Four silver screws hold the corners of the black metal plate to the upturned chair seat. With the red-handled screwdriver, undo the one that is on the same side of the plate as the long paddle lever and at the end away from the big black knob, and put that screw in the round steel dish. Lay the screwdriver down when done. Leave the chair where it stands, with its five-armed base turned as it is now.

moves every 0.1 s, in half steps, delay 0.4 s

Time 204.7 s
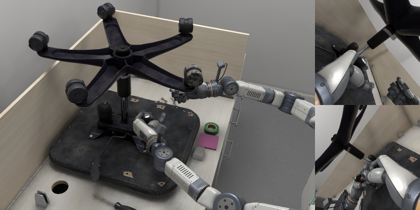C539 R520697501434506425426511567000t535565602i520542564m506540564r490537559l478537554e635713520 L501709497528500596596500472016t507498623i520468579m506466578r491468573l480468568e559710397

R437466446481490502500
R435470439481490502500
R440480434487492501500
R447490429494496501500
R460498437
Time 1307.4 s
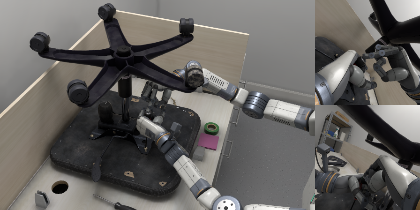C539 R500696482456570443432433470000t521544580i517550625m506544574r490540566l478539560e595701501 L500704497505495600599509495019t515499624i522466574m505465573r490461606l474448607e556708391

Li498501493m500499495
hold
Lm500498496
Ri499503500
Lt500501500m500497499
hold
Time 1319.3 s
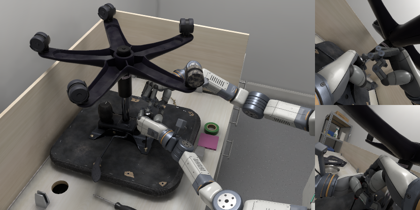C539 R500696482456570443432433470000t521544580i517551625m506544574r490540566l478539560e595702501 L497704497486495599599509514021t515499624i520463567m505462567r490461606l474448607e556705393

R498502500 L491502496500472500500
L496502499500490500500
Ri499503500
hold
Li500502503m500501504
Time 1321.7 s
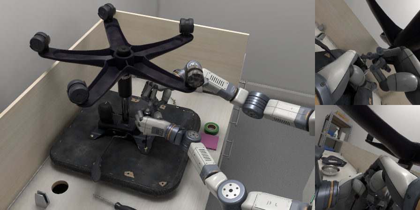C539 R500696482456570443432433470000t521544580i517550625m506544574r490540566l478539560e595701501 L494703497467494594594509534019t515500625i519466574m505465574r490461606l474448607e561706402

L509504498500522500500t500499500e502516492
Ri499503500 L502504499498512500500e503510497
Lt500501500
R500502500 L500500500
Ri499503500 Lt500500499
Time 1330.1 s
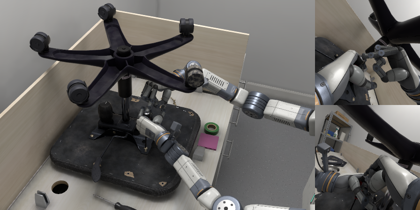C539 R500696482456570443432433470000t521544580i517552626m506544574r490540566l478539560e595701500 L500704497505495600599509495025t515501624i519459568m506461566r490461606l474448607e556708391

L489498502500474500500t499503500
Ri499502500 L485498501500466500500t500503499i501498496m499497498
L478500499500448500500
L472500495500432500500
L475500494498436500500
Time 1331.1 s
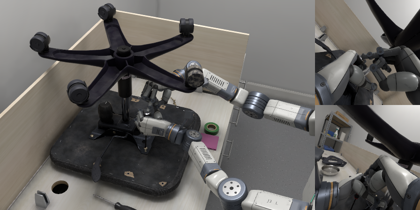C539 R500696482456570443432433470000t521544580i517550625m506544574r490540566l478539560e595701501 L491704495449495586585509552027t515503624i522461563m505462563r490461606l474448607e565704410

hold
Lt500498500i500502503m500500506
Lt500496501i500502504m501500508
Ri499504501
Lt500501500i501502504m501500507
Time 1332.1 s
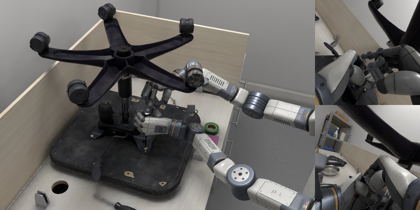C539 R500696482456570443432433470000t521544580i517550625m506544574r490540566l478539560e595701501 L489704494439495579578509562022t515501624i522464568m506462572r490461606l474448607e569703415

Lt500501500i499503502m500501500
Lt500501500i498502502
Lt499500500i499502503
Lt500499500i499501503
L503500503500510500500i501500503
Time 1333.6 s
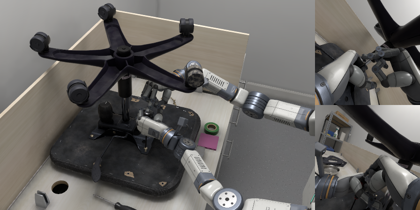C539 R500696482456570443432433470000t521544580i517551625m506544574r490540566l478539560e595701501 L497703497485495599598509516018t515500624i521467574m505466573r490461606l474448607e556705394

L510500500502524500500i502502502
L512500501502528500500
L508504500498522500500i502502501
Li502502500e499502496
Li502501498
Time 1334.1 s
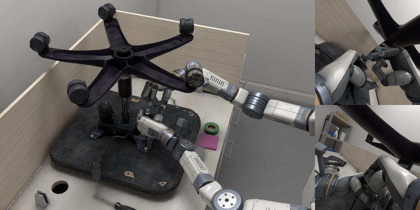C539 R500696482456570443432433470000t521544580i517550625m506544574r490540566l478539560e595702501 L498703497493495600599509508019t515499624i519466574m506465574r490461606l474448607e556706392

Li501499497
L500500500i498498497
Li498497499
Li498497500
Li498498502
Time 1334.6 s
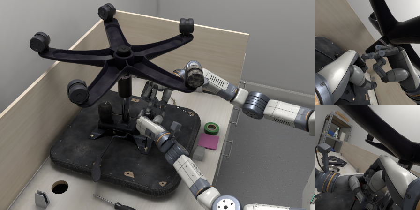C539 R500696482456570443432433470000t521544580i517550625m506544574r490540566l478539560e595702501 L500704497505495600599509495017t515500624i522468575m506465574r490461606l474448607e556707391

Li498500503
L500500502i499502502
Li501503501
Li502504499
Ri499504500 Li502504498
Li503503497
Li500499496m500499494
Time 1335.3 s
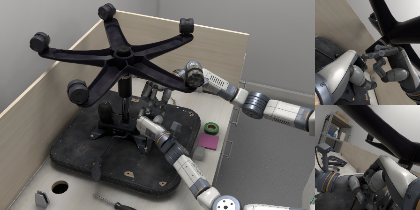C539 R500696482456570443432433470000t521544580i517550625m506544574r490540566l478539560e595702501 L500704497505495600599509495019t515499624i519466575m506465574r490461606l474448607e556707391

Li499498498
hold
Lm500498496
L498500500500500500500i500499499m499498496
hold
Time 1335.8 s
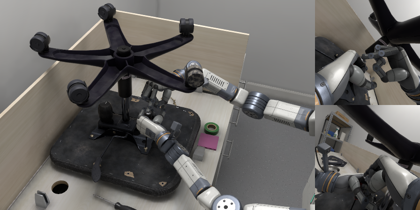C539 R500696482456570443432433470000t521544580i517550625m506544574r490540566l478539560e595702501 L500704497505495600599509495018t515500624i521469572m506465571r490461606l474448607e556707391

Lm499499495
hold
hold
hold
L496498499502488500500
L490500500502476500500
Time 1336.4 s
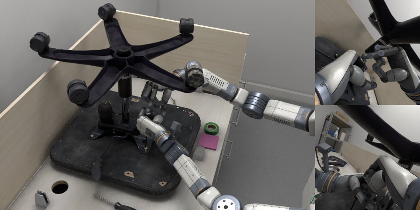C539 R500696482456570443432433470000t521544580i517550625m506544574r490540566l478539560e595702501 L500704497505495600599509495019t515500624i520467571m505464567r490461606l474448607e556707391

R500502502 L487502501498470501500m501497499
L482502500498458500500i500499499m501496500
L474500498500440500500m501495502
L472502495500434500500m501495501
L477502492498440500500i500499498
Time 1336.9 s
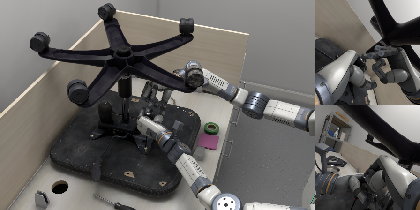C539 R500696482456570443432433470000t521544580i517551625m506544574r490540566l478539560e595702501 L499703497497494600600509504019t515500624i520467571m505465566r490461606l474448607e556706392

L480502491500450498500m500497498
Ri500502500 L487502493500468500500m499498496
Ri500501500 L497500497500488500500m497499494
Lm497499494
hold
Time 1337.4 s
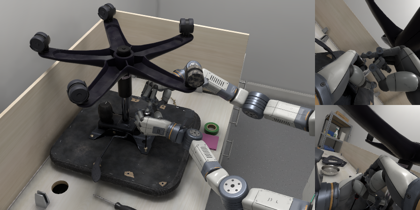C539 R500696482456570443432433470000t521544580i517552626m506544574r490540566l478539560e595702501 L491704495446495584584509554021t515499624i520465569m507461568r490461606l474448607e566704411

Li500502503m500501505
Lm502500507
Li500501503m503500507
Li500501504m502499508
Ri499502500 Lm501499507
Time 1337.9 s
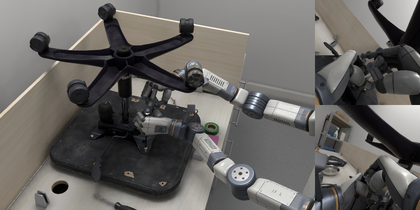C539 R500696482456570443432433470000t521544580i517551625m506544574r490540566l478539560e595702501 L489703495439495579578509562021t515500624i520465568m504463563r490461606l474448607e569703415

Li500501501m499501505
Li500499499m499503501
Lm499502498
Li500499500
hold
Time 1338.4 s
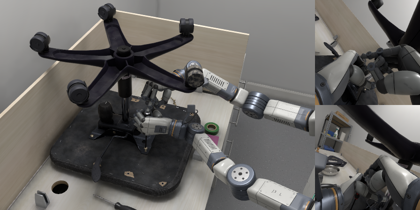C539 R500696482456570443432433470000t521544580i517550625m506544574r490540566l478539560e595702501 L489704494439495579578509562019t515500624i520467574m507463575r490461606l474448607e568703414

hold
hold
L505502505500520500500
L515502508500542500500e445508423
L521500505500560500500
L527500507500570500500
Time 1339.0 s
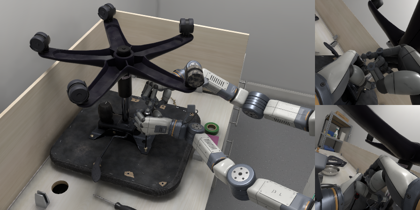C539 R500696482456570443432433470000t521544580i517550625m506544574r490540566l478539560e595702501 L489704494439495579578509561019t515500624i520466574m506465574r490461606l474448607e568703414

L524500504500560500500
L518502500500542500500
L514502501500532500500
L512500501500530500500i499499501e499510487
Ri499504501 L506502499500520500500
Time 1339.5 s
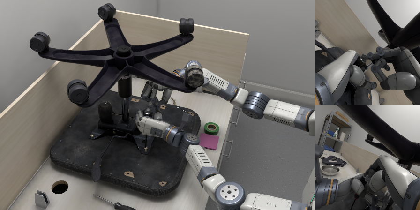C539 R500696482456570443432433470000t521544580i517550625m506544574r490540566l478539560e595702501 L495704497474495597596509526019t515500624i520466574m506465574r490461606l474448607e557704397

Ri499505501 Li499499501
L502502500
hold
L500500500i501501499
Li501501496m500499496
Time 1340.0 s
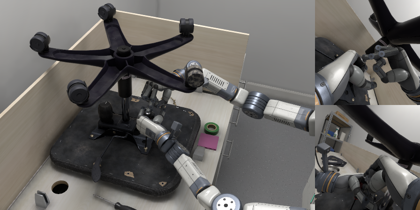C539 R500696482456570443432433470000t521544580i517549625m506544574r490540566l478539560e595701501 L500704497505495600600509496019t515500624i519466574m506465574r490461606l474448607e556706391

Li501500494m500500494
Li500500494m500499495
Ri499505501 Li500499495m500498496
Li499498496m500498496
Li499497498m500499495
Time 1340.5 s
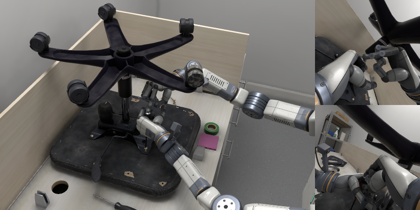C539 R500696482456570443432433470000t521544580i517549625m506544574r490540566l478539560e595702501 L500704497505495600599509495019t515500624i520466571m506464571r490461606l474448607e556707391

Li499496499m500499495
Li500496500
Li501496500m500498496
hold
hold
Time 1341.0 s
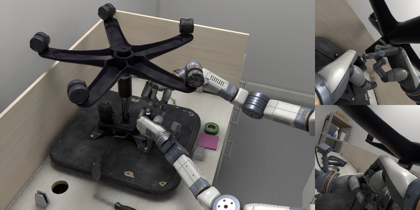C539 R500696482456570443432433470000t521544580i517550625m506544574r490540566l478539560e595702501 L500704497505494600599509495020t515499624i519464568m506464567r490461606l474448607e556707391

L494498501500488500500
L489498502500476500500
L487500501500470500500e502492517
L482500500500458500500e511496531
L474500498498438500500
Ri499502500 L472502495496432499500
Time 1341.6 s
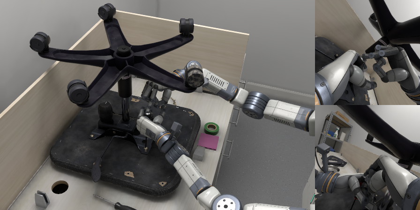C539 R500696482456570443432433470000t521544580i517551625m506544574r490540566l478539560e595702501 L500704497502494600600509498022t515500624i520461569m506464566r490461606l474448607e556706391

Ri500501500 L477502494499440498500i501499495m500496500
L479502493500450498500i501500494m500495502
L489502493500470500500t500502500i501500494m500495502
Ri500501500 L497502497500488500500i500499494m500495502
Lt500499500i500499496
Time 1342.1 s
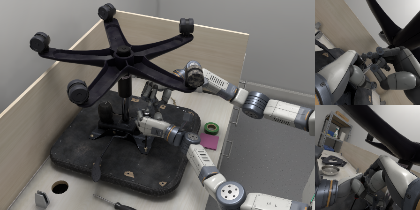C539 R500696482456570443432433470000t521544580i517552626m506544574r490540566l478539560e595701501 L493704496459495591591510541023t515500624i520460568m506463564r490461606l474448607e560705403

Ri499501500 Lt500499500i499497498m499496500
Li499503502m500500506
Lt500502500i500502503m500499508
Li501503502
Lt500499500i502502503m501499506
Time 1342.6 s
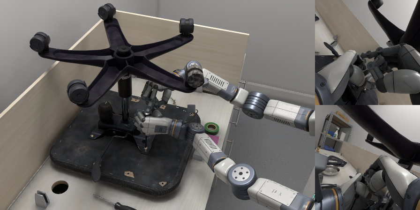C539 R500696482456570443432433470000t521544580i517550625m506544574r490540566l478539560e595701501 L489704495439495579578509562025t515501624i521461563m506460566r490461606l474448607e569703415

Li501502503m501502503
Li501502503m500504500
Lt500502500i499501504
Lt500502500i498501504m499503498
Ri499503500 Lt499500500i498500505
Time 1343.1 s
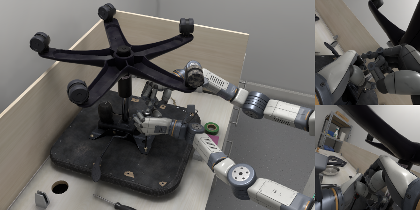C539 R500696482456570443432433470000t521544580i517550625m506544574r490540566l478539560e595701501 L489704494438495579578509562023t515501624i522464567m506460576r490461606l474448607e569703415

Lt500499500i499500503
hold
hold
Ri499503500 L505500503500520500500t500501500
L515498508500542500500
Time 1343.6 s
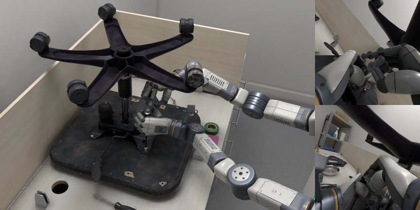C539 R500696482456570443432433470000t521544580i517550625m506544574r490540566l478539560e595701501 L489704494438495579578509562020t515501624i520466572m505464575r490461606l474448607e569703415

R499502498i499504500 L521498505500560500500t500499500e440508401
L529498507501572502500t500499500e451498408
L524502504500560500500
L518502502498542500500t500501500
L514500501500530500500
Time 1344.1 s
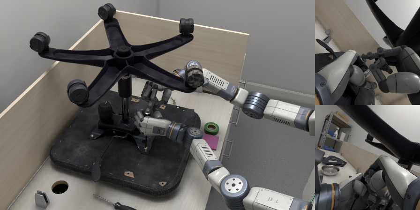C539 R500696482456570443432433470000t521544580i517550625m506544574r490540566l478539560e595702501 L493703496461495592592509539020t515501624i520466574m505465574r490461606l474448607e560705402

L512500501500528500500t500499500
Ri499505501 L508502500500522500500t500499500
L502504499
Lt500501500i499499500
Ri499505501 Lt500501500
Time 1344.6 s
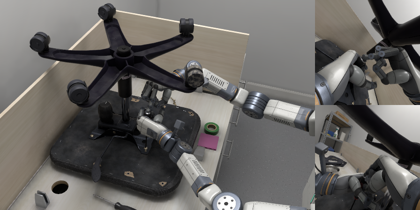C539 R500696482456570443432433470000t521544580i517549625m506544574r490540566l478539560e595702501 L499703497498494600600509502020t515501625i520466574m505465574r490461606l474448607e556706392

hold
Lt500499500i500499496m500500494
Ri499505501
hold
Lt500501500m500499496
Ri499505501 Lm500499495
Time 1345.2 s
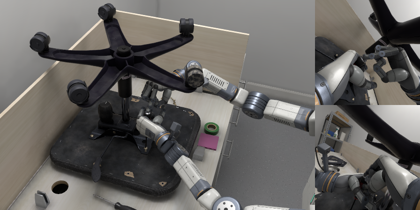C539 R500696482456570443432433470000t521544580i517550625m506544574r490540566l478539560e595702501 L500704496505494600599509495020t515500625i519465573m505465573r490461606l474448607e557709391

Lt500500499
Lt500499500m501499496
Lm501498496
Lm501498497
hold
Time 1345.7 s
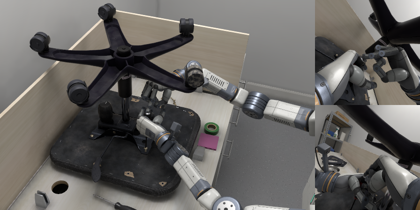C539 R500696482456570443432433470000t521544580i517551625m506544574r490540566l478539560e595702501 L500704497505494600599509495021t515500625i519464570m505464568r490461606l474448607e557709391

hold
L496498501500488500500
L491498502500476500500
L487500501498470500500
Ri499504500 L483500502498462500500t500501500m499497499
L473500500500442500500i500500499m498496500
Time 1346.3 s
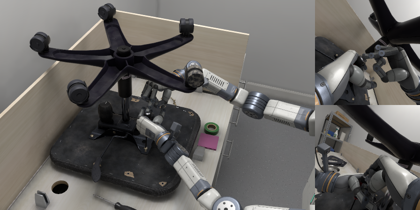C539 R500696482456570443432433470000t521544580i517551625m506544574r490540566l478539560e595702501 L500704497505494600600509496020t515499625i519464570m506464567r490461606l474448607e557709391

L472502495500432500500i500499498
L477502492498438500500m499496500
Ri499502500 L480502491498450500500t500499500m500496499
L487502495500468498500m501497498
Lt500501500m502498497
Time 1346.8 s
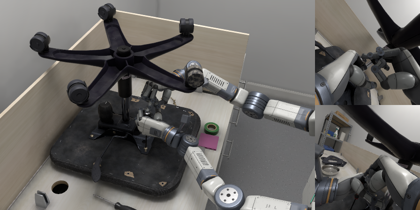C539 R500696482456570443432433470000t521544580i517552626m506544574r490540566l478539560e595702501 L494703496466494594593509535022t515500625i519464570m505463567r490461606l474448607e558705398

Ri500502500 L499502498500496500500m503498496
Lt500500499
Ri500501500 Lm501498496
Lt500499500i500502503m500502504
Lm500500507
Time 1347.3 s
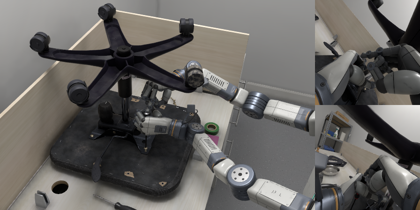C539 R500696482456570443432433470000t521544580i517551625m506544574r490540566l478539560e595702501 L489704494439495579578509562023t515501625i519463568m506461565r490461606l474448607e569703415

Ri499502500 Li500501503m500500507
Li500501504m500499508
R500504500 Li500501502m500501504
Li500501500m500503502
R498502500 Li500500499m499503500
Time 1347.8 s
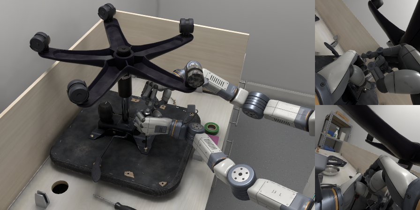C539 R500696482456570443432433470000t521544580i517550625m506544574r490540566l478539560e595702501 L489704494438495579578509562021t515500625i519465572m507463570r490461606l474448607e569703415

R498502500i499503500 Lt500501500
Li500500501m499500500
Lt500500499
Lt500499500
Ri499504500
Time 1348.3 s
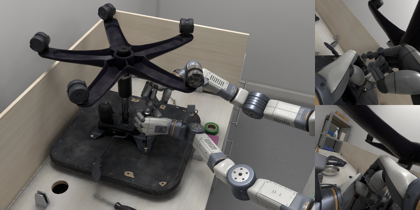C539 R500696482456570443432433470000t521544580i517550625m506544574r490540566l478539560e595701501 L489704494438495579578509562020t515501625i519466573m506465574r490461606l474448607e569703415

Lt500501500
L500500500500502500500
L505500503500516500500t500499500
L513500507500536500500t500499500e451506432
L519498507502556500500
L527498507502570500500
L526500504500562500500t500501500
L518502502498544500500
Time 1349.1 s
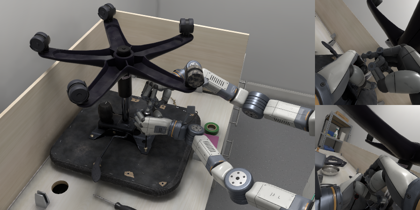C539 R500696482456570443432433470000t521544580i517550625m506544574r490540566l478539560e595701501 L491704495449495586585509551019t515500624i519466574m506465574r490461606l474448607e563705408

L514500501500534500500t500501500i501500500
Ri499505501 L512500501502530500500t500499500
L508502500500522500500t500499500i501501500e502512492
L504504499498512500500
Lt500501500
